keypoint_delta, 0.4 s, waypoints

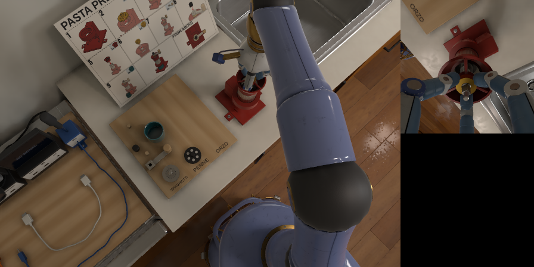R 111 665 357, 0 100 0, 33 0 94, 20, tips 0 -20 146, 15 9 146, -16 8 146. Base. Camera 1759, -3 96 30, 100 3 0

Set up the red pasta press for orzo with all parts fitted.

R499498500499500495502500503t500499500i501500500m498501500
